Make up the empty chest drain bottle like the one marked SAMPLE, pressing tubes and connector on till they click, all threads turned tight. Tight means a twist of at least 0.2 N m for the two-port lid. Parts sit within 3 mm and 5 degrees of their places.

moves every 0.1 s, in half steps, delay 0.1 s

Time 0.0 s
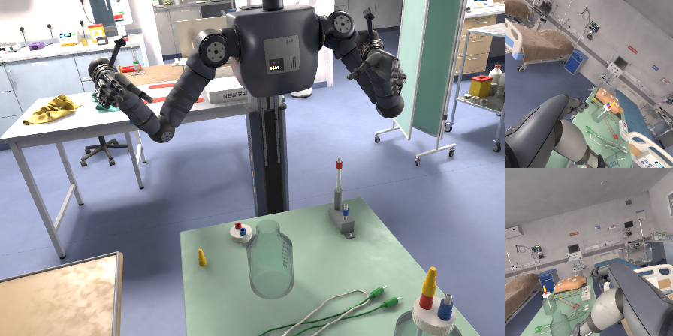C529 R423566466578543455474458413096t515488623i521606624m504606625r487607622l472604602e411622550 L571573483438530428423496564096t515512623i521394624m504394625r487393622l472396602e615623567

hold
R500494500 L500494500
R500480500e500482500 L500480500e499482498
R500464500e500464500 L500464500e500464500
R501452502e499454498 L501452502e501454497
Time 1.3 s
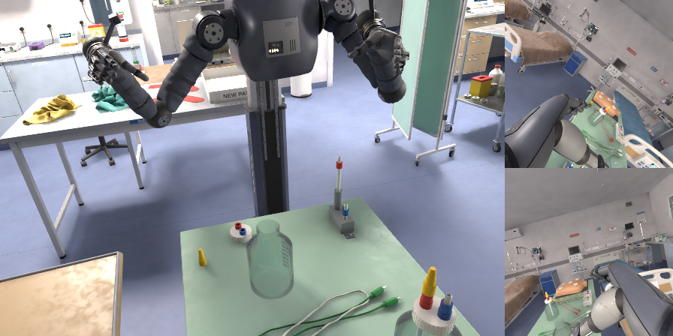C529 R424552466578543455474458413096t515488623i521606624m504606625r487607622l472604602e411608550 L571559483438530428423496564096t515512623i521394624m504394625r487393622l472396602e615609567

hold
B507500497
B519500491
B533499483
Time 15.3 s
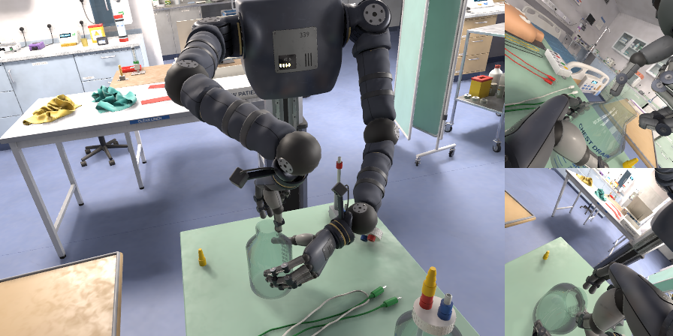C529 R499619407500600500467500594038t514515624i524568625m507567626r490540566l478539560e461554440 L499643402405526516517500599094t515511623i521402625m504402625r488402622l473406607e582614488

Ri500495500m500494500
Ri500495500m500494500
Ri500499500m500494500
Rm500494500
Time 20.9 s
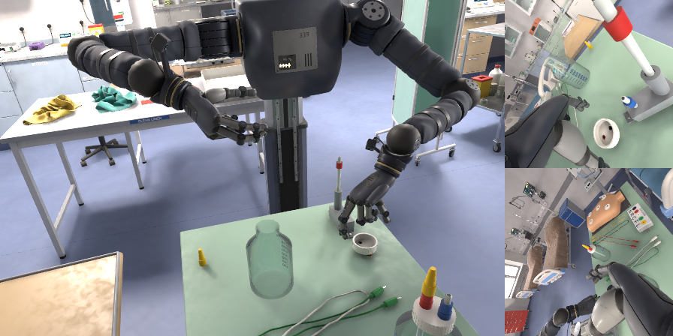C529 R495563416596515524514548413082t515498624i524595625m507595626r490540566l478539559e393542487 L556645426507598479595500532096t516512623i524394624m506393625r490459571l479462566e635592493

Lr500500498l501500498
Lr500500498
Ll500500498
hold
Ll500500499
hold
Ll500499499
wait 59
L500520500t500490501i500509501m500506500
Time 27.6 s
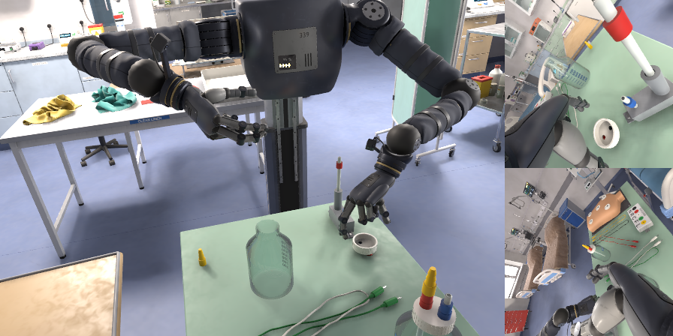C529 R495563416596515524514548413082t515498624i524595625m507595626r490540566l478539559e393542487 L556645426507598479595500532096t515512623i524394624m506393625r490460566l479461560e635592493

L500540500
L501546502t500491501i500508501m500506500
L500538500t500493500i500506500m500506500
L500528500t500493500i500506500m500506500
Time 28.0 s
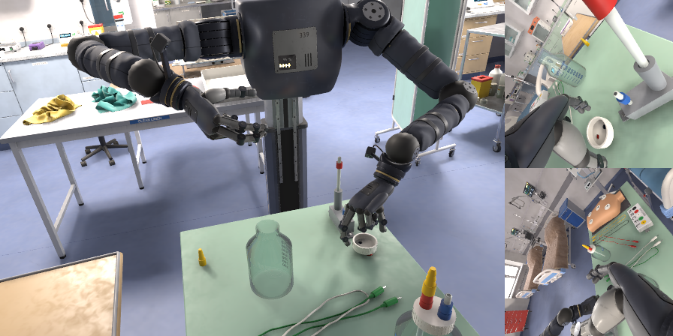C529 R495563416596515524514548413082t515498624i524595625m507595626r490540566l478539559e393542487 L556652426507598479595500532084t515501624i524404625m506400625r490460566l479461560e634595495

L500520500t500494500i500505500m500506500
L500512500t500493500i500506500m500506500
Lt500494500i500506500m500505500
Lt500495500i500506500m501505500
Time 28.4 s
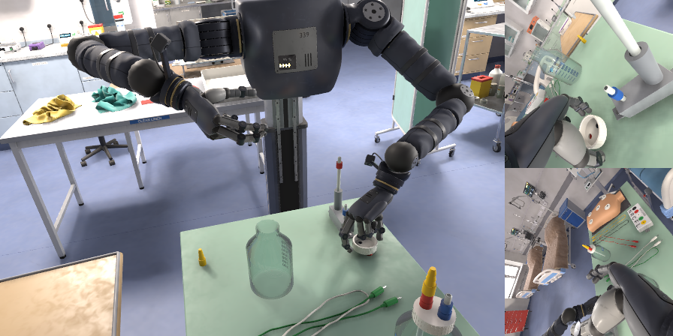C529 R495563416596515524514548413082t515498624i524595625m507595626r490540566l478539559e393542487 L556656426507598479595500532067t515493624i524412625m506408625r490460566l479461560e633596495

Lt500495500i500506500m501505500
Lt500495500i500506500m500505500
Li500505500m500505500
Lt500501500i499500500m500505500
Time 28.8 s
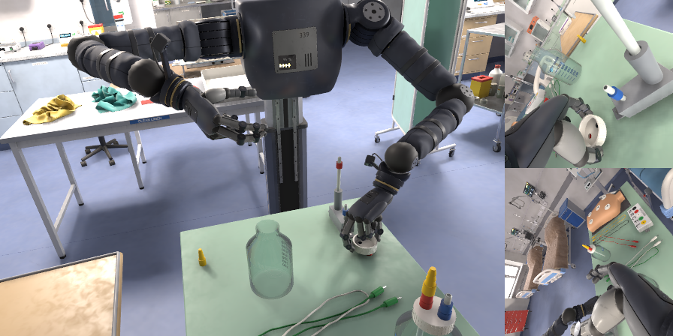C529 R495563416596515524514548413082t515498624i524595625m507595626r490540566l478539559e393542487 L556656426507598479595500532056t515488624i524419625m506414625r490460566l479461560e633596495

Li500499500m500505500
Lm500505500
Lm500501500
Lt501491500i500504500m500502500r500500499l500500499
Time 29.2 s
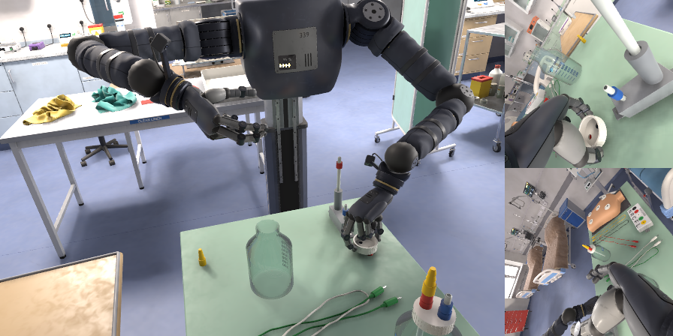C529 R495563416596515524514548413082t515498624i524595625m507595626r490540566l478539559e393542487 L556656426507598479595500532055t515490624i524418625m506420625r490460566l479461560e633596495

Lt501482498i499508499m500505499r500500497l501500497
Lt501477497i499511499m500510498
L500496500r500500497l501499497
L501478502t501478497i499512499m499512498r500500497
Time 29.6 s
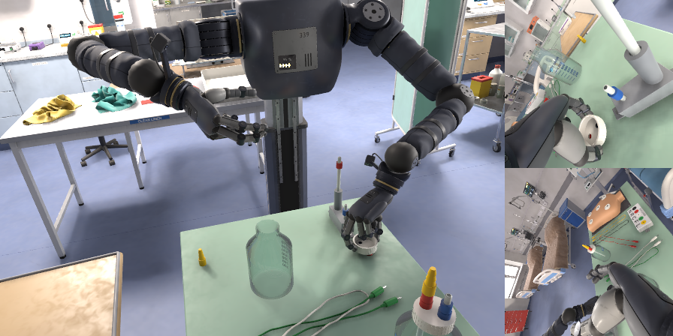C529 R495563416596515524514548413082t515498624i524595625m507595626r490540566l478539559e393542487 L556656426507598479595500532051t515486624i524420625m507419625r490460564l479461557e633596495

L500450500r500500497l500500498
L499418498502498508500t501478496r500500497l500500498
L497396499503496516500e526462495
L493386499506492523500r500499497l500499498e527462496
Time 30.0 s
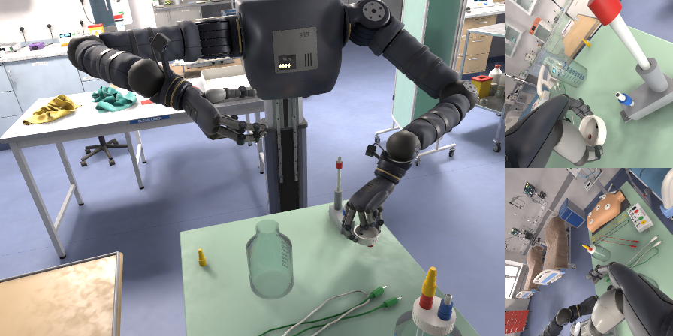C529 R495563416596515524514548413082t515498624i524595625m507595626r490540566l478539559e393542487 L556643426504598480594503533051t515486624i524421625m506420625r490460560l479460554e637591494

L488382497508490532500
L483384497510488540500
L476386496508486547500r500499498l500499498
L471396496508486551500
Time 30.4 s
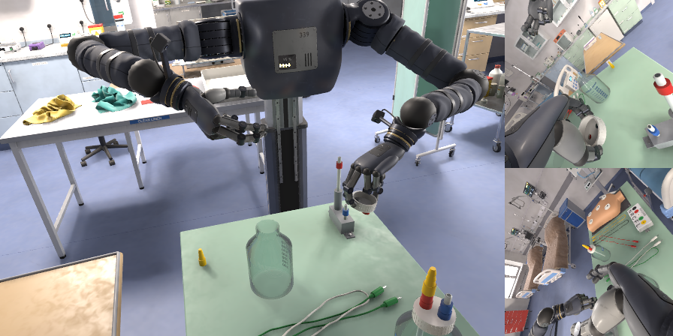C529 R495563416596515524514548413082t515498624i524595625m507595626r490540566l478539559e393542487 L553621426484597484589521539051t515486624i524421625m506420625r490459558l478459553e640586494

L469406495507486554500
L467416495506484555500r499499499
L463424495506484555500
L461432496503484554500
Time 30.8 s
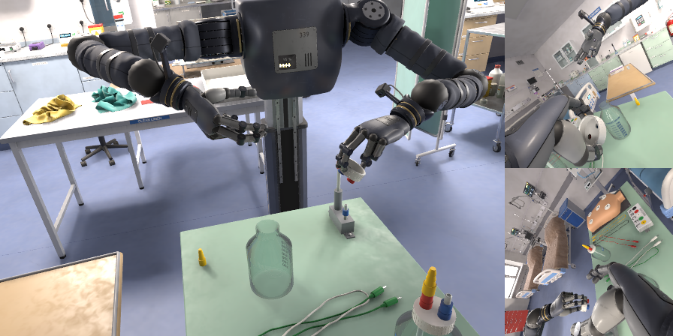C529 R495563416596515524514548413082t515498624i524595625m507595626r490540566l478539559e393542487 L544597425446583485567553552051t515486624i524421625m506420625r490458556l478458551e640590498

L457438498501484555500
L455444499499484555500
L454446497497484554500e459550512
L452450496494482554500
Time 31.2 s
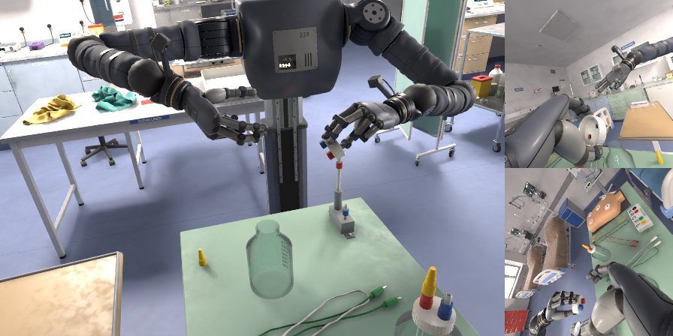C529 R495563416596515524514548413082t515498624i524595625m507595626r490540566l478539559e393542487 L533583424419555477534574558051t515486624i524421625m506420625r489458556l478458551e633600501

L447454496494484554500
L442456498492484554500
L441458496491484553500
L444464497492486544500e409548498
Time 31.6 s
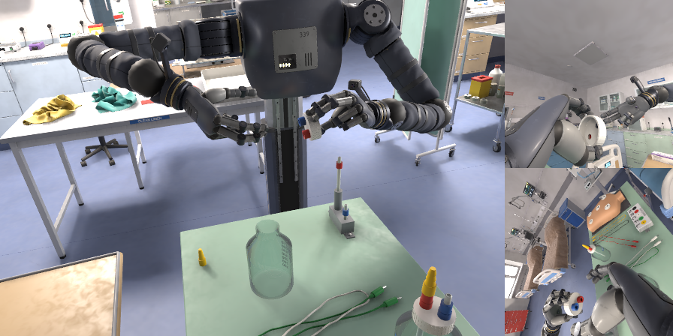C529 R496563416596515524514548413082t515498624i524595625m507595626r490540566l478539559e393542487 L521571422408518465495583556051t515486624i524421625m506420625r489458556l478458551e615614503

L452470496493490532500e424530493
L472484497496494520500e455514494
L491494500e489502496
hold
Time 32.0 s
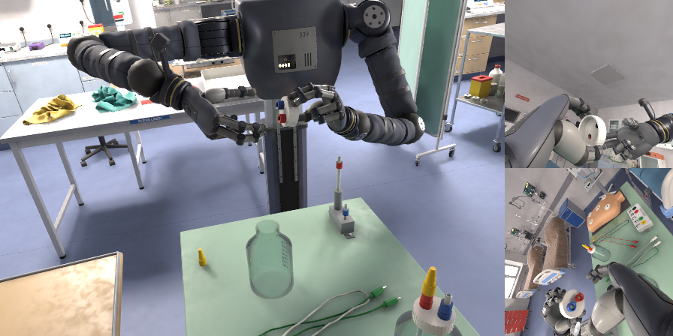C529 R495563416596515524514548413082t515498624i524595625m507595626r490540566l478539559e393542487 L513565421409498459475582552051t515486624i524421625m506420625r489458556l478458551e605618502

hold
hold
hold
R528504507t500507501i500495500m500496500
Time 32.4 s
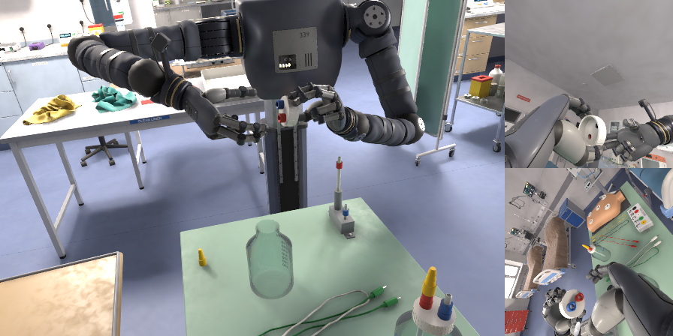C529 R495563416596515524514548413082t515498624i524595625m507595626r490540566l478539559e393542487 L513565421409497459474582551051t515486624i524421625m506420625r489458556l478458551e605618501

R554508512500498500500
R563508513t500506500i500495500m500496500
R554508512i500495500m500495500
R535506510t500503500i500495500m500495500
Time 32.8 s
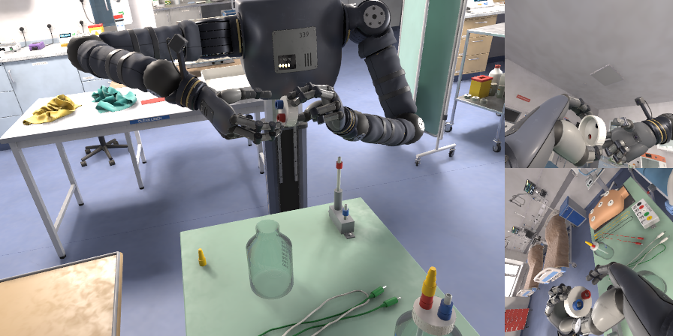C529 R506564418596515525515548414070t515505625i524590625m507591626r490540566l478539559e397540481 L513565421409497459474582551051t515486624i524421625m506420625r489458556l478458551e605618501

R519502507t500504500i500495500m500495500
R508500503t500504500i500495500m500495500
Rt500503500i500495500m500495500
Rt500504500i500495500m500495500
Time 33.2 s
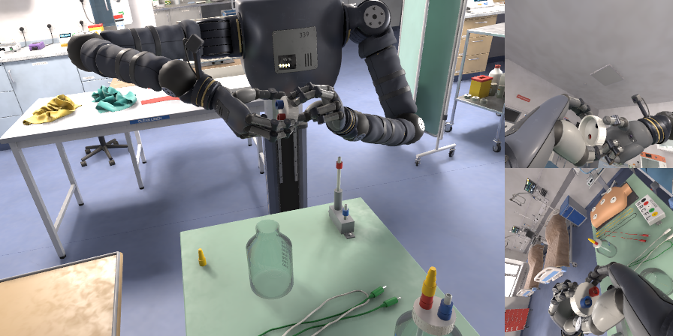C529 R510565420596515525515548414059t515509625i524583625m507584626r490540566l478539559e398540479 L513565421409497459474582551051t515486624i524421625m506420625r489458556l478458551e605618501

Rt500504500i500495500m500495500
Rt500504500i500501500m500499500
Rt500502500i500499500m500498499
Rt500511499i499494499m500494498r500500498l500500499
Rt501518498i499489499m500489498r500500497l501500497
Rt501521497i499488499m499489498
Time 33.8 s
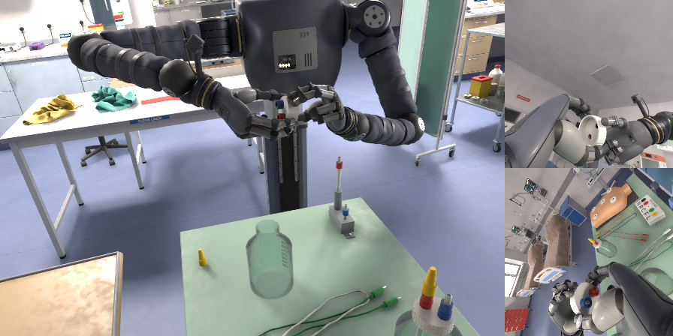C529 R510565420596515525515548414053t515513625i524581625m507581625r490540565l478539559e398540479 L513565421409497459474582551051t515486624i524421625m506420625r489458556l478458551e605618501

Rt501522496i499487498m499487497r500500497l501501497
Rr500500497
Rl500500498
Rr500500497l500500498 Lt500483497i499508499m501509498
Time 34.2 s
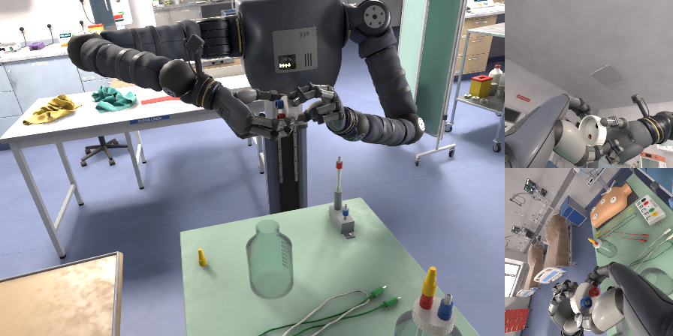C529 R510565420596515525515548414051t515514624i524579625m506580625r491540560l479540554e398540479 L513565421409497459474582551051t515486624i524421625m506420625r489458556l478458551e605618502

Lt500494500i500503500m500503500
Rr500501497l500501498 Lt500501500i500499500m500499500
Lt500502500i500498500m499498500
Lt500502500i500496500m500496500
Ri499489499r499501499l500501499 Lt500503500i500496500m500496500
Lt500511500i500489500m500489500r500500503l500502504
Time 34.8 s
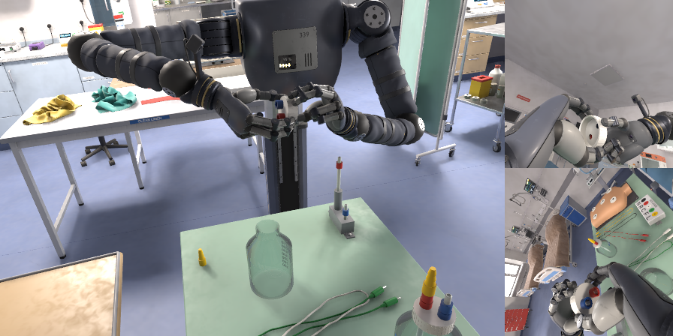C529 R510565420596515525515548414051t515513624i524579625m506580625r490541557l478541552e398540479 L513565421409497459474582551059t515490625i524417626m506416626r489458556l478458551e605618501

Lt500518500i500482500m500482500r500501504l500501503
Rm501489498r500501499 Lt500519498i500480498m500481499r500502507l501502505
Li500488498m500488499r500500504l501500503
Lr500500503l500500503
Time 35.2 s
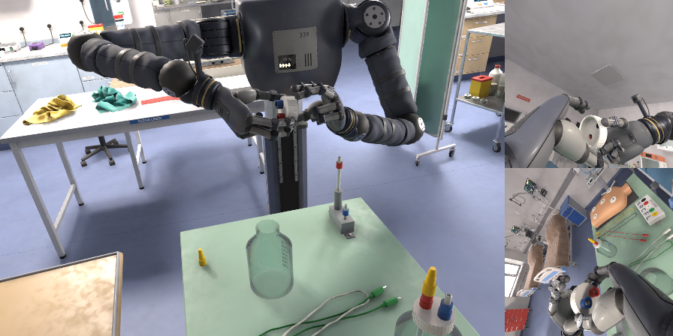C529 R510565420596515525515548414051t515513624i524579625m507580625r490542556l478542551e398540479 L513565421409497459474582551096t515511623i524395624m506395625r490459562l478460556e605618501

Lr500500502l500500502
Lr500500502
Lr500500502l501500501
Ll501500501
Lr500501501
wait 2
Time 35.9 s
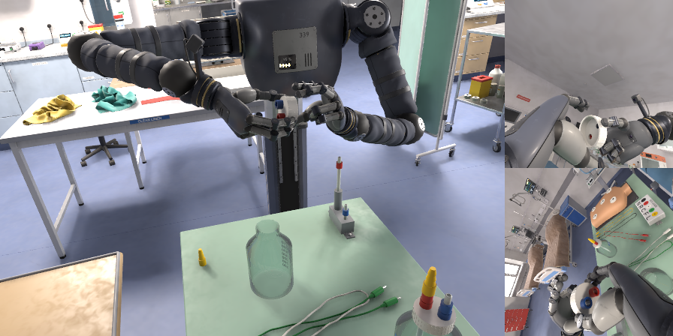C529 R510565420596515525515548414051t515514624i524579625m507580625r490542556l478542551e398540479 L513565421409497459474582551096t515512623i524394624m506394625r490460566l479460559e605618501

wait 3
Rt503522496i498488498 L503500501
L505500502
L508500503
L513502505
L530504508
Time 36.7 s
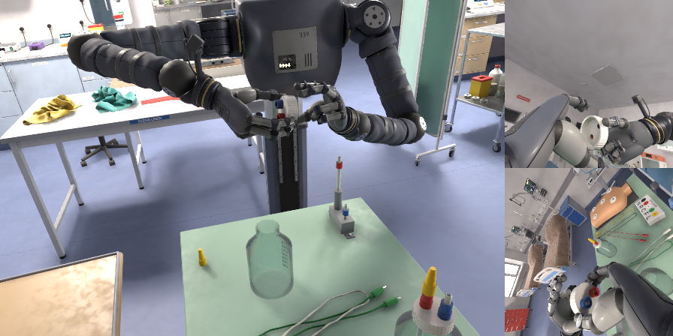C529 R510565420596515525515548414051t516513624i524579625m507580625r490542556l478542551e398540479 L514565422409497459474582551096t515512623i524394624m506394625r490460566l479460559e606617502

R499502498498498501500 L544510508502500499500
R488510488497494508500 L547526496506502499500
R476518476495486518500 L540544482513504500500
R473530466491476528500 L524562467521506503500
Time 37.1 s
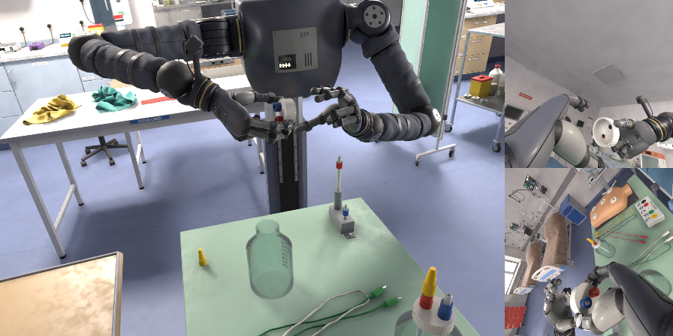C529 R507567417593522529516547413051t516513624i524579625m507580625r490542556l478542551e398540478 L524571421408500460475579556096t515512623i524394624m506394625r490460566l479460559e620611503

R479540464486466537500 L506576460529508502500
R485542467480462542500e538484449 L494582459534508502500
R489542472475462542500e543476449 L491584462538508500500
R494538478475462540500t500522497e541482455 L490584469539510499500
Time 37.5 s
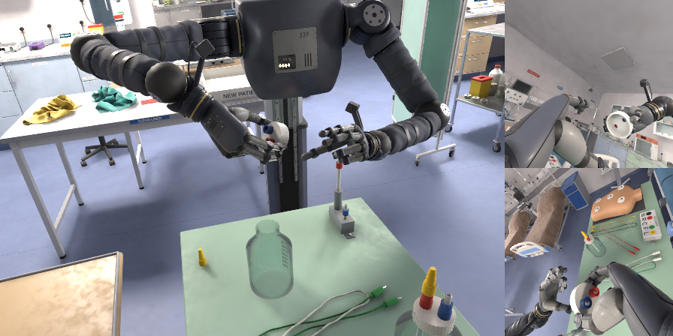C529 R502578411572552547527541413051t516513624i524579625m507580625r490542556l478542551e406538469 L524589413406507466478563575096t515512623i524394624m506394625r490460566l479460559e621609500

R494538483472462539500e539486460 L487584473539510499500
R495542485468462537500e535488466 L486586474539510498500
R495542485465462534500e529490473 L485588476539510498500
R497544488463462530500e527492477 L485588478536508497500
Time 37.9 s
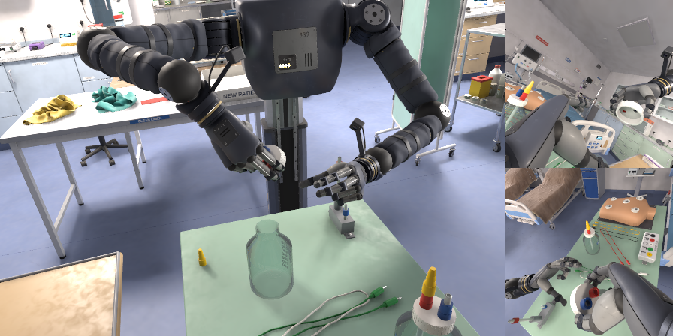C529 R500588407540578548542531415051t515513624i524579625m507579625r490542556l478542551e413535461 L521607408404516477485538591096t515512623i524394624m506394625r490460566l479460559e620607495

R498546492461462529500 L484588481536508497500
R499550494459462526500 L485588483536508497500
R499554494457462522500 L488588484533508496500
R497562497456462518500 L490588487526508495500
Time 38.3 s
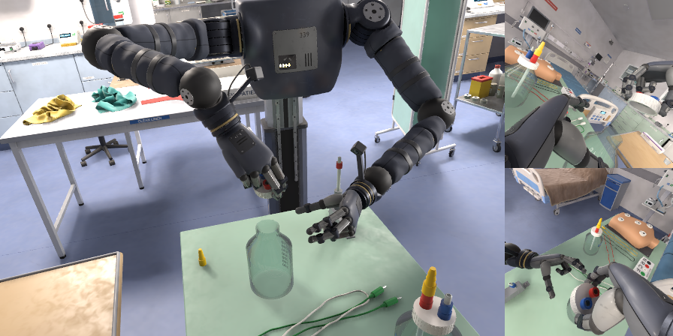C529 R498599405511595529561516422051t515513624i524579625m507579625r490542556l478542551e416536459 L517627404403522488491514599096t515512623i524394624m506394625r490460566l479460559e618601485

R497568499457462516500 L493582490522506496500
R498570501463468511500 L497568495518504496500
R499562503470476507500t502523496i499489499e496516502 L499550498512504497500
R500538504484486503500 L500528500505502497500e489490485
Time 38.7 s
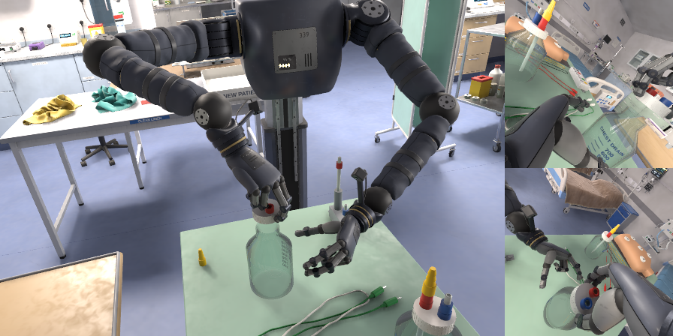C529 R497614403498600502577503437051t515513624i524579625m507579625r490542556l478542551e415540459 L516642403403526495496501600096t515512623i524394624m506394625r490460566l479460559e614595476

hold
R500500500
hold
hold
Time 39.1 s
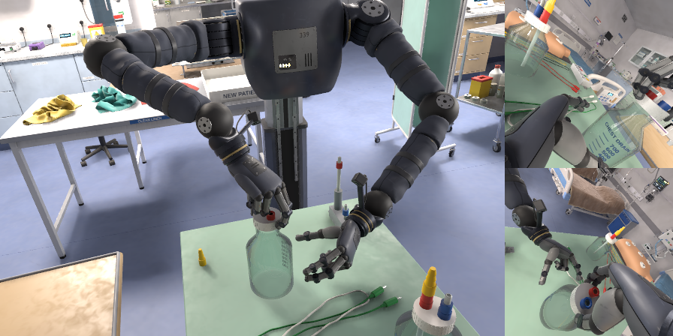C529 R497616404498600500579501438051t515513624i524579625m507580625r490542556l478542551e415540458 L516643403404526496496500600096t515512623i524394624m506394625r490460566l479460559e613594476

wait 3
Lt500502500i499497499m500498500r500500501
Lt500509496i499489495m500493497r500500509l500500502
Lt499517491i498482489m499485491r498482537l500499522
Lt500520486i498483487m498484488r496443547l496470544
